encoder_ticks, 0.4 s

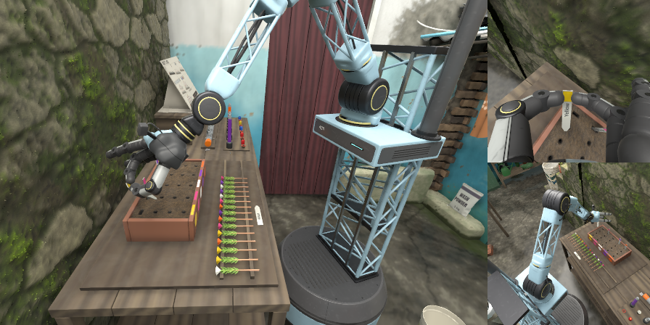R joints -12 39 0 106 21 -14 57, 897 165 213, 74 8 -66, 29 -93 21, 10, tips 0 -20 158, 30 115 165, 0 14 160, -30 116 164. Torso joints 549. Camera 812 753 553, -31 -84 -44, -94 33 4
1907,2492,2054,3255,2290,1884,2698,10,0,-20,158,30,115,165,0,14,160,-30,116,164,549

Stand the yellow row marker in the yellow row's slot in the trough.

1829,2551,1971,3341,2296,1509,2940,0,0,-17,157,30,115,165,0,11,159,-30,115,165,549
